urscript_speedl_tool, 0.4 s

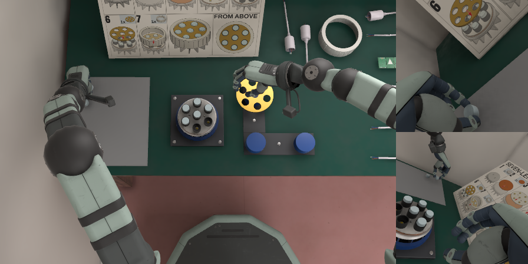R 117 975 333, -33 93 -16, -81 -19 55, 17, tips 12 25 104, 20 55 105, 5 55 105, -9 34 55. L -288 1074 377, 0 100 0, 17 0 -98, 7, tips 13 -26 104, 13 -53 105, 6 -37 59, -8 -34 52. Base. Camera 1106, 1 97 23, 100 -1 0

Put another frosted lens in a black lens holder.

speedl(in_tool([0.000, -0.001, -0.001, 0.00, 0.00, 0.00]), a=5) # right
rq_move(200) # right
set_thumb([0.000, 0.000, 0.000]) # right
set_index([0.000, 0.000, 0.000]) # right
set_middle([0.000, 0.000, 0.000]) # right
set_ring([0.000, 0.000, 0.000]) # right
speedl(in_tool([0.160, 0.104, -0.070, -0.02, 0.01, 0.47]), a=5) # left
rq_move(255) # left
set_thumb([0.000, 0.000, 0.000]) # left
set_index([0.000, 0.000, 0.000]) # left
set_middle([0.000, 0.000, 0.000]) # left
set_ring([0.000, 0.000, 0.000]) # left
set_base([0.000, 0.000, 0.000])
